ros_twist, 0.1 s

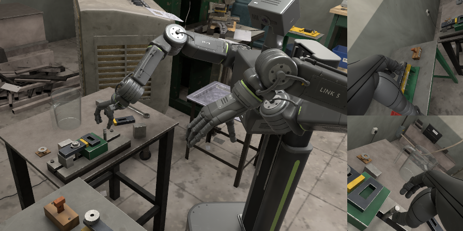R 619 -7 902, 11 2 -99, 73 -68 7, 35, tips 12 16 104, 20 63 106, 6 65 105, -8 35 52, -18 34 46. L 333 424 1153, 0 0 -100, -100 0 0, 81, tips 13 10 103, 18 -89 104, 3 -90 105, -11 -90 102, -24 -88 86. Base. Camera 499 970 1548, -12 -84 -52, -99 9 8

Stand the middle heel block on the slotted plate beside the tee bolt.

right_twist: {linear: {x: -0.005, y: 0.002, z: 0.009}, angular: {x: 0.00, y: 0.00, z: 0.00}}
right_gripper: {position: 0.065}
right_thumb: {thumb_x: 0.000, thumb_y: -0.033, thumb_z: 0.001}
right_index: {index_x: 0.000, index_y: 0.044, index_z: 0.001}
right_middle: {middle_x: 0.000, middle_y: 0.036, middle_z: 0.001}
right_ring: {ring_x: 0.000, ring_y: 0.000, ring_z: 0.000}
right_little: {little_x: -0.002, little_y: 0.000, little_z: 0.009}
left_twist: {linear: {x: 0.000, y: 0.000, z: 0.000}, angular: {x: 0.00, y: 0.00, z: 0.00}}
left_gripper: {position: 0.081}
left_thumb: {thumb_x: 0.000, thumb_y: 0.000, thumb_z: 0.000}
left_index: {index_x: 0.000, index_y: 0.000, index_z: 0.000}
left_middle: {middle_x: 0.000, middle_y: 0.000, middle_z: 0.000}
left_ring: {ring_x: 0.000, ring_y: 0.000, ring_z: 0.000}
left_little: {little_x: 0.000, little_y: 0.000, little_z: 0.000}
cmd_vel: {linear: {x: 0.000, y: 0.000}, angular: {z: 0.00}}
